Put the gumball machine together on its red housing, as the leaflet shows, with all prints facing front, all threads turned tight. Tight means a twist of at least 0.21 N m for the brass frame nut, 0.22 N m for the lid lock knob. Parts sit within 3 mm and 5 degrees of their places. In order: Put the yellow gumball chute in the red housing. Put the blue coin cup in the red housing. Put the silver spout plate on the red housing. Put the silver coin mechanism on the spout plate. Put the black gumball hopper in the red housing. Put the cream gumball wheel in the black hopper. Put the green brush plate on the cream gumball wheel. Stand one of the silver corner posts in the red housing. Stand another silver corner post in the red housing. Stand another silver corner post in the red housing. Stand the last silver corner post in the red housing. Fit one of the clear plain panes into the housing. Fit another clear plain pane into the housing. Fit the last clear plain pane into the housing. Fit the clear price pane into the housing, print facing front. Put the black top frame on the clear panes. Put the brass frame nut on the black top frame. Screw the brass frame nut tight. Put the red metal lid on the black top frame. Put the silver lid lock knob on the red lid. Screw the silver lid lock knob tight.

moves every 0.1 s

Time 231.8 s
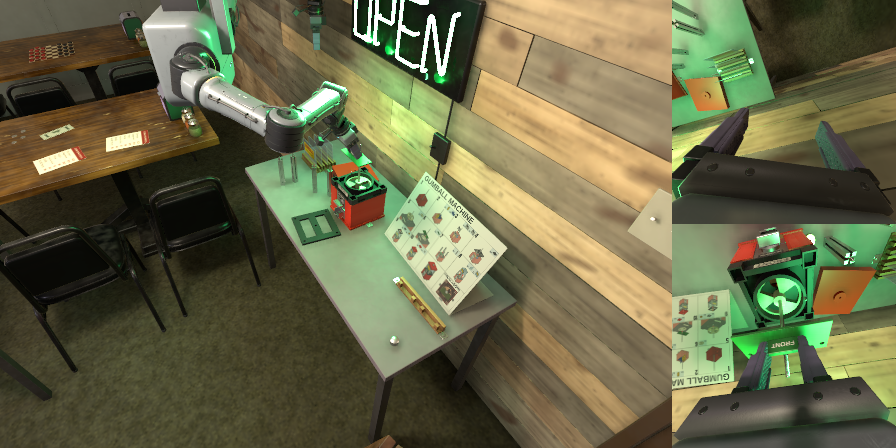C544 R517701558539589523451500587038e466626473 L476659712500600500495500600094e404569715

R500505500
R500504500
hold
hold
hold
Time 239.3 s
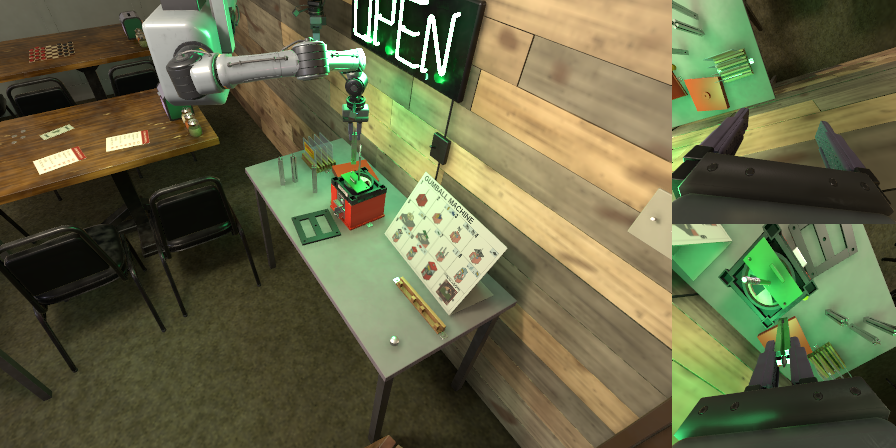C544 R516699582500600500400500498019e481601523 L476659712500600500495500600094e405568715

R543493464500477499500e500497496
R540500460500480499500e500500495
R537504459500482500500e500501497
R534507462500485499500e501507500
R526510472500489499500e501513502
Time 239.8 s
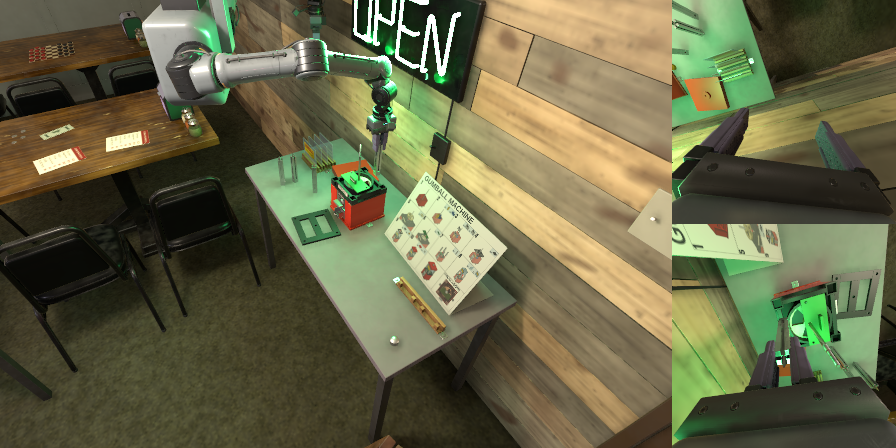C544 R538698561499600500409500459019e481601521 L476659712500600500495500600094e405568715

R516513481500493500500e501516503
R506517491
R502516498
R500512500
R500504500
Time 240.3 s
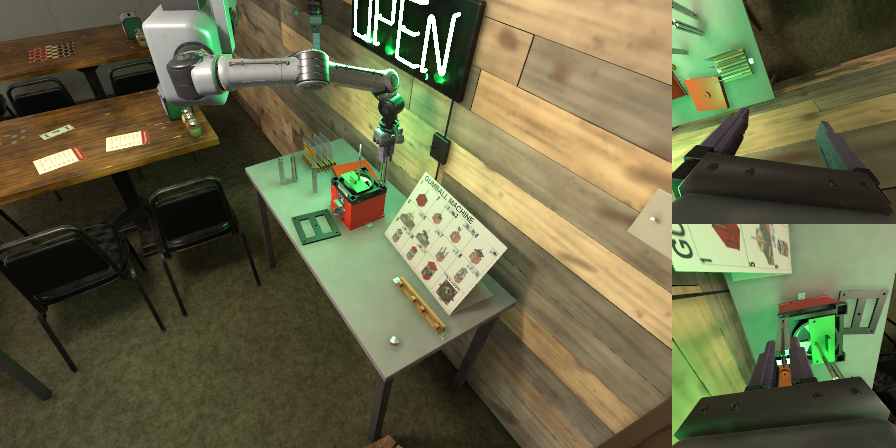C544 R544706554499600500413500451019e482609523 L476658712500600500495500600094e404568715

hold
hold
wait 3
R500501500
R500503501
R500505501
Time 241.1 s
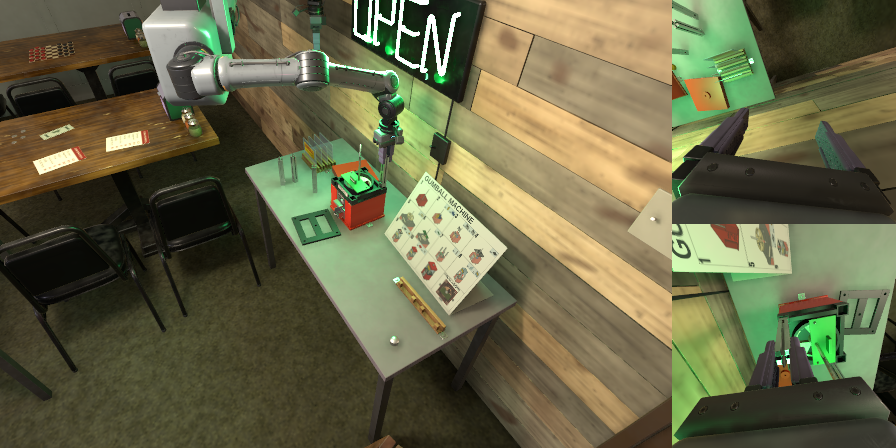C544 R544707554500600500413500451019e482609523 L476659712500600500495500600094e404568715

R500505500
R500505500
R500505500
R500506500
R500506500e499510500
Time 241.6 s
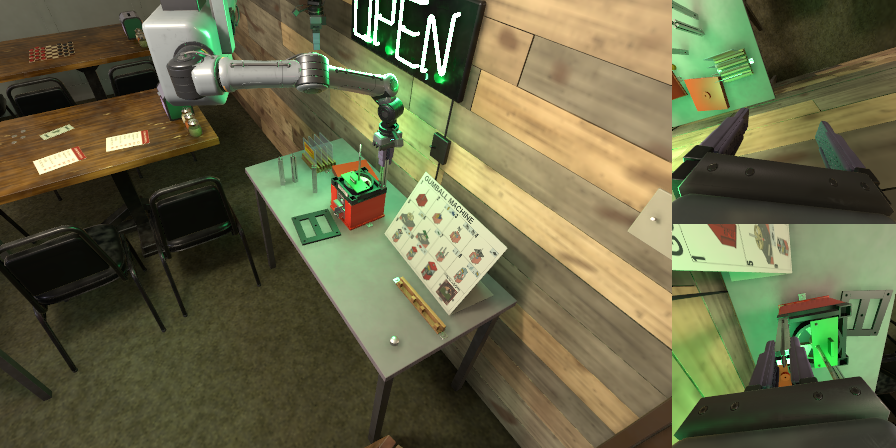C544 R544710554500600500413500451019e482611524 L476659712500600500495500600094e404568715

R500505500
R500505500500500500500
R501506500
R500506500
R500504500
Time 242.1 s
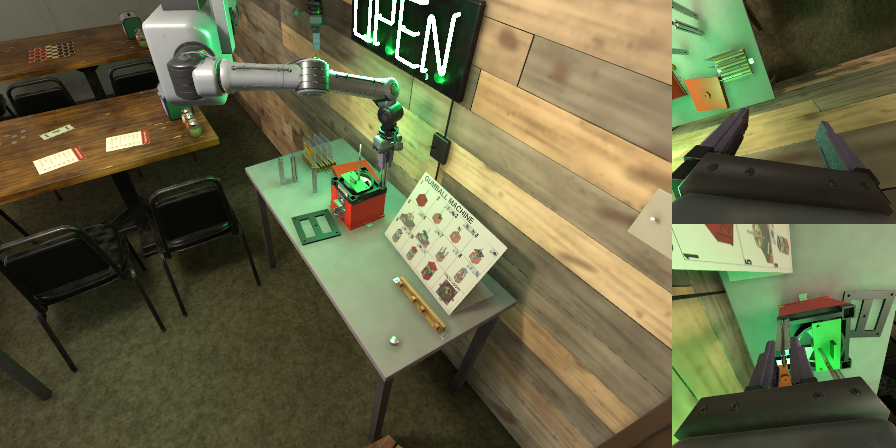C544 R544713554500600500413500451019e481615525 L476659712500600500495500600094e404568715

R500500500
hold
hold
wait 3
R500500500500500500512
hold
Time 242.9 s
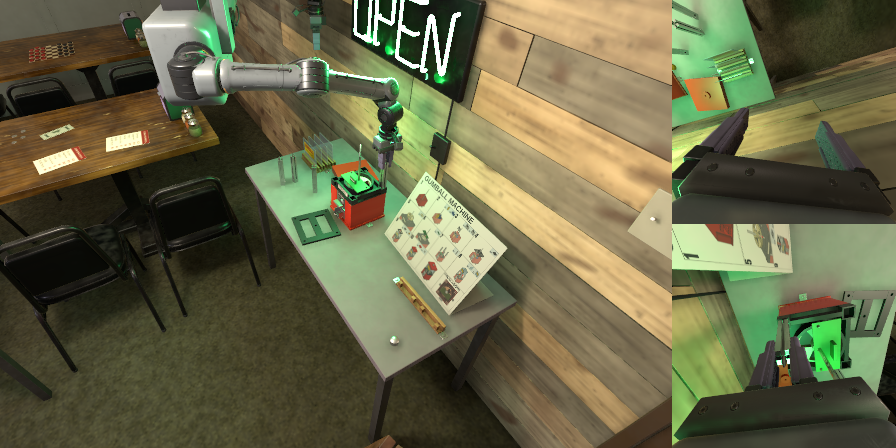C544 R544713554500600500413500451019e481615525 L476659712500600500495500600094e404568715

hold
hold
hold
hold
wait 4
R500488500
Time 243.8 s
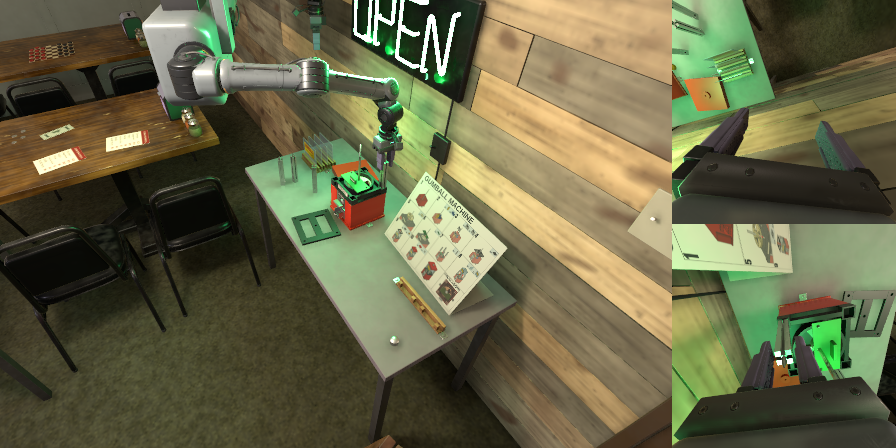C544 R544713554500600500413500451031e481615525 L476659712500600500495500600094e404568715

R500476500
R500471500
R498474503
R491481514500502500500
R483488527500504500503
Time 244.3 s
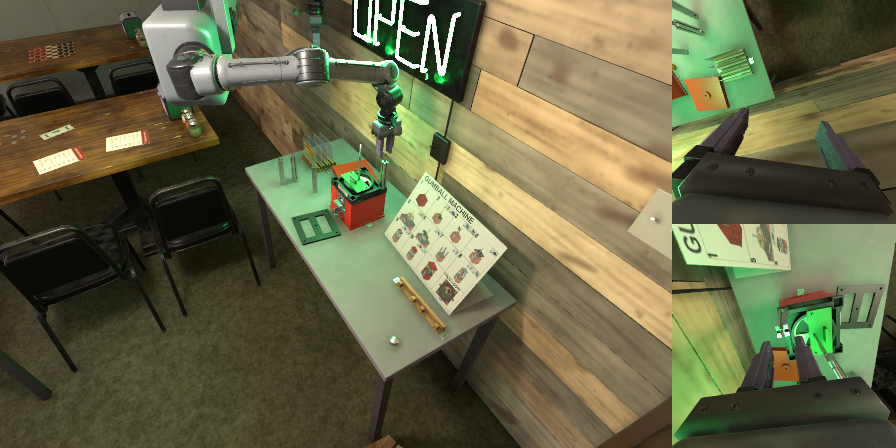C544 R542699558500600500412500453031e482606521 L476659712500600500495500600094e404568715

R474495539500505500500
R467500546500507500505
R460508543499509501500
R456515537500511501507e501507503
R452523527500511500500e502511496
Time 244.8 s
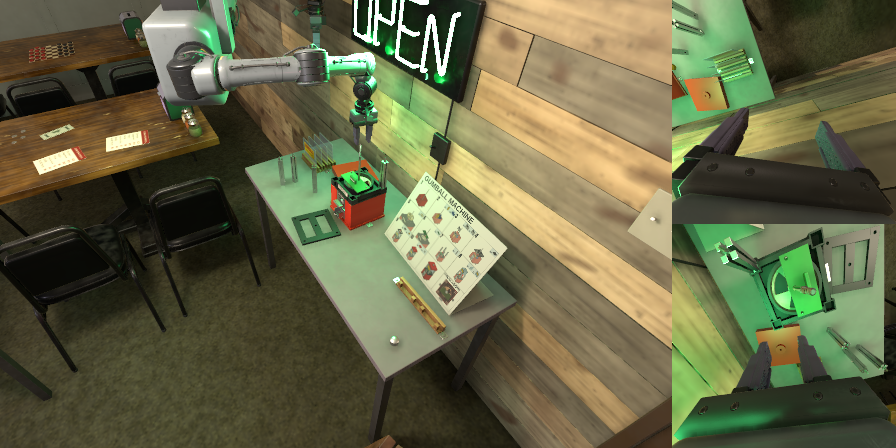C544 R524702579500600500406500466038e481607525 L476658712500600500495500600094e405568715

R450527519500510500500
R449528517500509500500
R449528516500508500500
R448528514501507501500
R448528512500506501500e498520506
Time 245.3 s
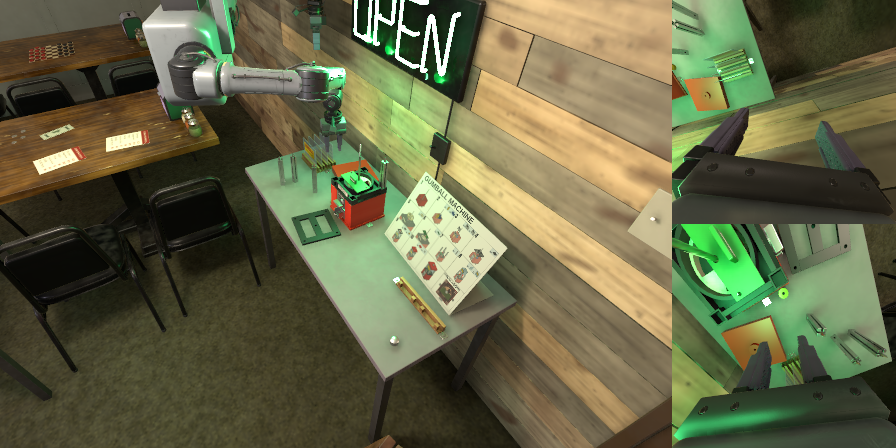C544 R493719589500600500401500483038e481618523 L476658712500600500495500600094e404568715

R450529510500505500500
R455529510500504500500
R468525506500503500500
R481519503500502500500
R492511501
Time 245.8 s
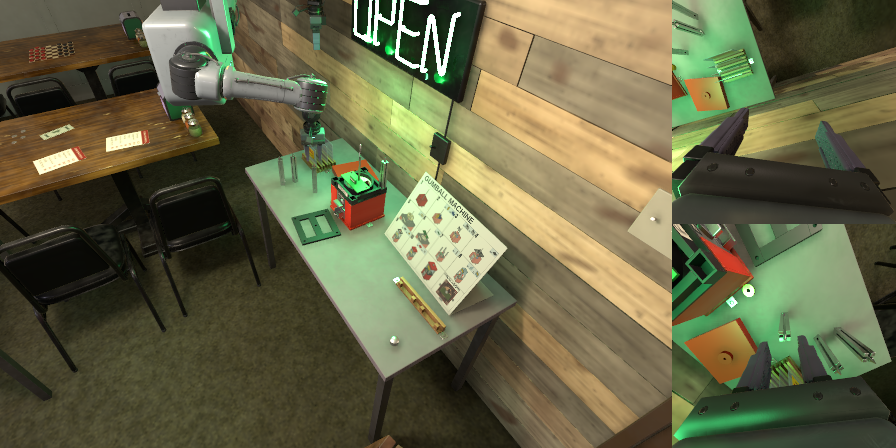C544 R475731593500600500401500489038e479629528 L476659712500600500495500600094e405568715

hold
hold
hold
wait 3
R500508500500506500500
R500517500500510500500
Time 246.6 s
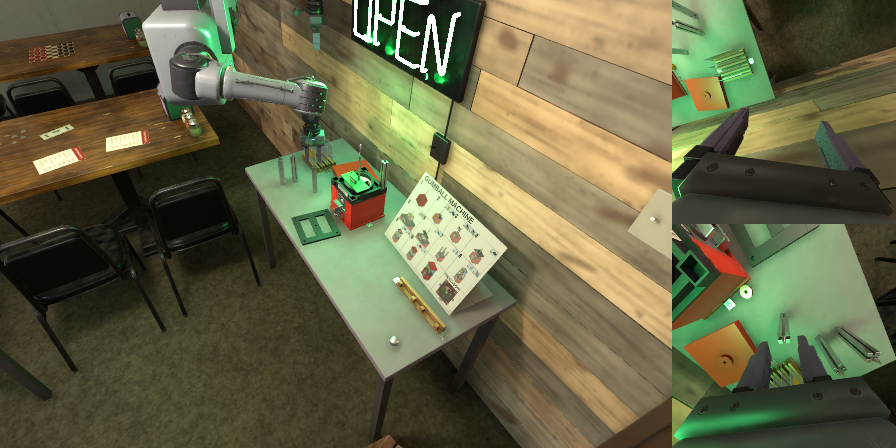C544 R475735593500600500400500495038e479631528 L476659712500600500495500600094e404568715

R500524500500508500500
R500527500501505500500
R500524500
R500518500e497508505
R501510500
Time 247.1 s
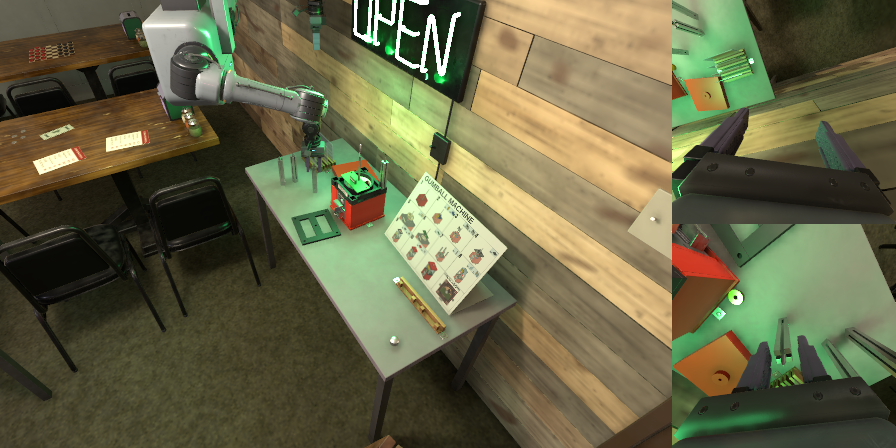C544 R475747593500600500400500501038e477639530 L476659712500600500495500600094e404568715

R501503500
hold
R500499500500500500462
hold
hold
hold
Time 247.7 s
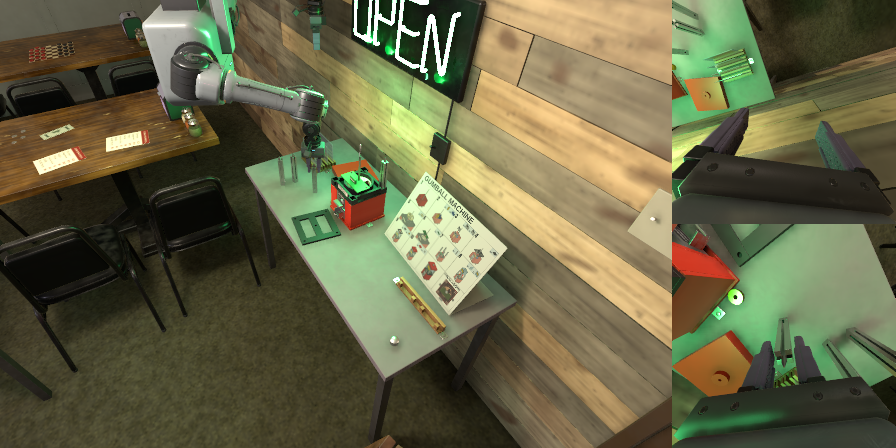C544 R475747593500600500400500501030e477639530 L476659712500600500495500600094e404568715

hold
hold
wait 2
R500491500
R501482498
R504474490500498500500
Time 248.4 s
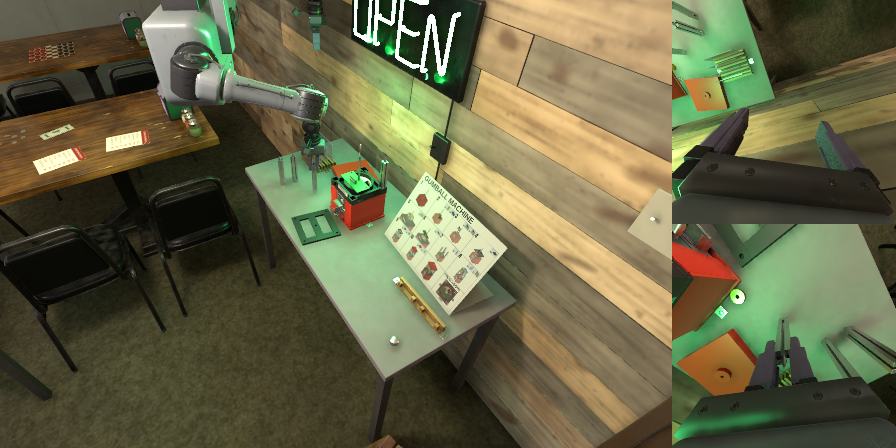C544 R475743593500600500400500502019e477637529 L476659712500600500495500600094e404568715

R506469481500496500500
R509463472500495500500
R511459465499493500500e507466464
R513458463499492501500
R514459462500491501500
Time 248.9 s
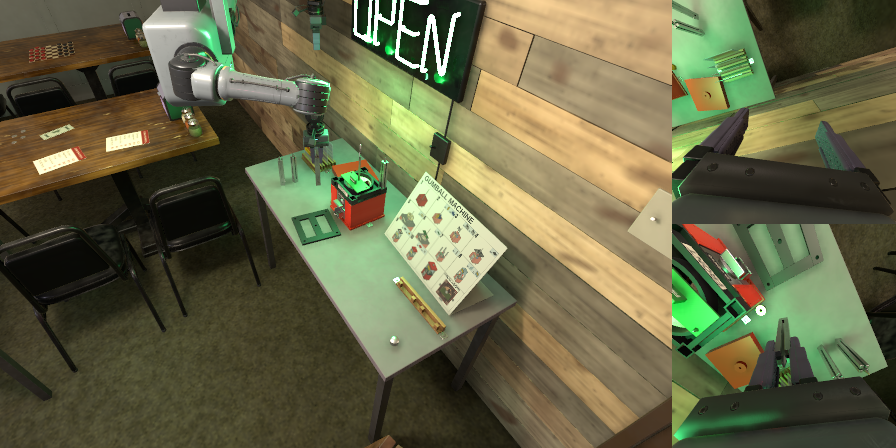C544 R480722577500600500400500490019e481621511 L476659712500600500495500600094e404569715

R516461462500487500500
R519463461500484500500
R525468463500483500500
R531475464500483500500e490475473
R537482464499487500500
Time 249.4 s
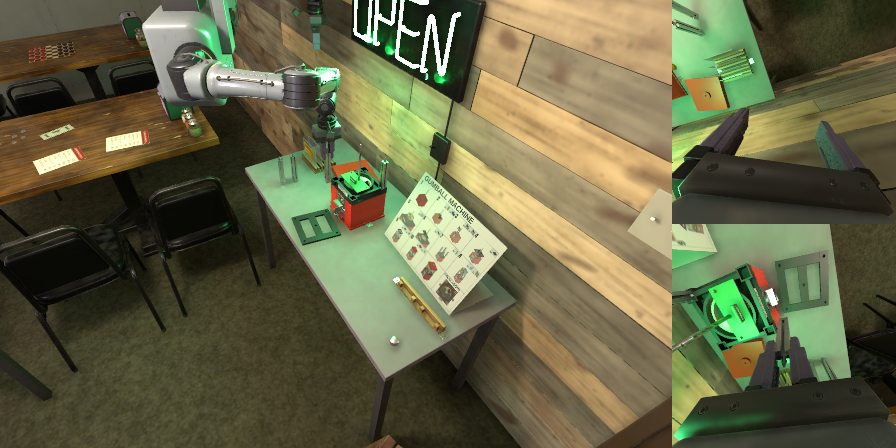C544 R492704556500600501408500462019e476606490 L476658712500600500495500600094e404568715

R542487465500491500500
R541493466500494500500
R539496469500496500500
R529501478500497499500
R518508486500498499500
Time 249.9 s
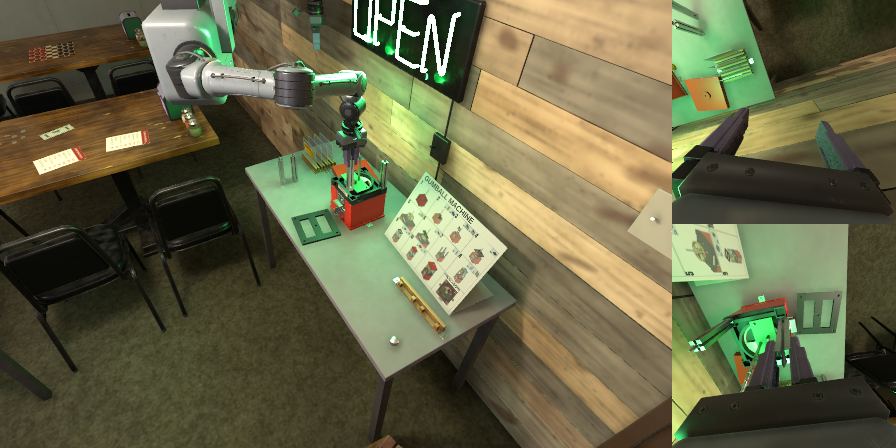C544 R513700539500600501413500452019e473603484 L476659712500600500495500600094e405568715

R508514494
R502516499
R500510500
R500503500
hold
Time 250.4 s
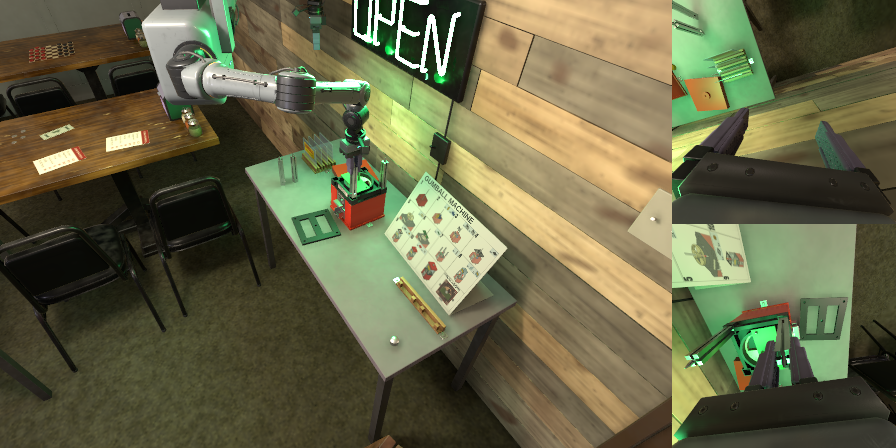C544 R515706537500600501413500451019e474606484 L476659712500600500495500600094e405568715

hold
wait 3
R500501500
R500503500
R500504500
R500505500
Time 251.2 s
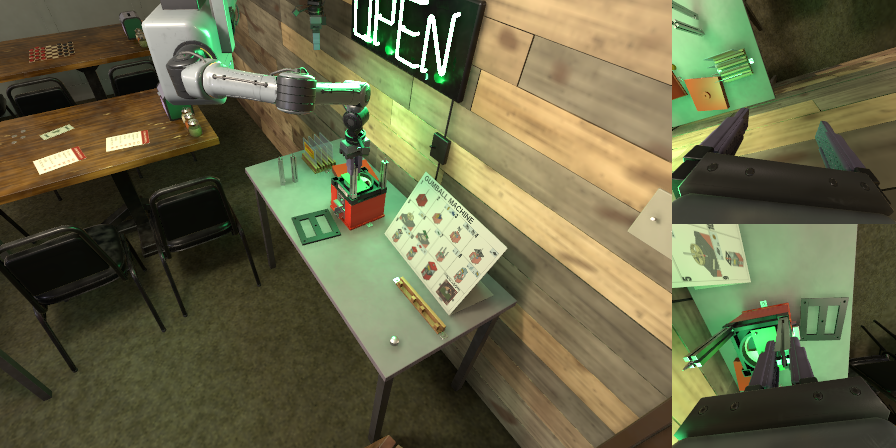C544 R515707537500600501413500451019e474607484 L476659712500600500495500600094e405568715

R500505500
R500505500
R500504500
R500504500
R500504500
